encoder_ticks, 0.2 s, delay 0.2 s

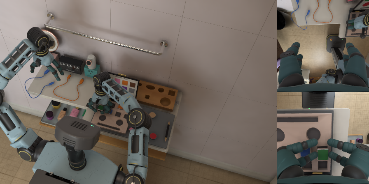R joints 109 -9 -110 57 -49 90 147, 442 81 28, -26 -1 -96, -5 100 0, 19, tips 19 -18 107, 19 17 107, -19 20 108, -19 -20 108. L joints -16 136 48 81 -46 116 -63, 393 309 321, 0 0 -100, 0 -100 0, 112, tips 19 66 131, 19 -66 131, -19 -66 131, -19 66 131. Torso joints 508. Base. Camera -403 -338 1525, 57 15 -81, 32 -94 6
3284,1948,794,2695,1491,3073,3715,19,19,-18,107,19,17,107,-19,20,108,-19,-20,108,1872,3592,2598,2967,1526,3363,1337,112,19,66,131,19,-66,131,-19,-66,131,-19,66,131,508,0,0,2048

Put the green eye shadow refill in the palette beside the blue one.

3283,1950,793,2699,1489,3069,3715,19,19,-18,107,19,17,106,-19,17,107,-19,-17,107,1872,3592,2598,2967,1526,3363,1336,112,19,66,131,19,-66,131,-19,-66,131,-19,66,131,508,0,0,2048
